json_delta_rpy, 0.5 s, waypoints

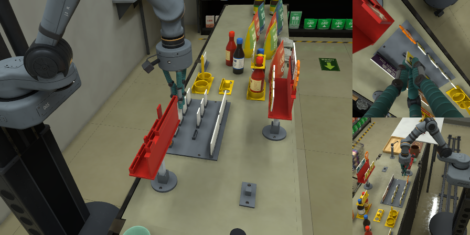R 519 144 154, 1 0 -100, -100 -1 -1, 8. Base. Camera 763 -552 649, -28 75 -60, 95 29 -9

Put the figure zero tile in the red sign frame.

{"arm": {"position": {"x": -81.1, "y": -117.4, "z": 74.4}, "rotation": {"roll": -0.2, "pitch": 0.7, "yaw": 0.0}, "grip": 0.00}, "base": {"forward": 0.0, "left": -0.2, "turn_left": 0.0}}
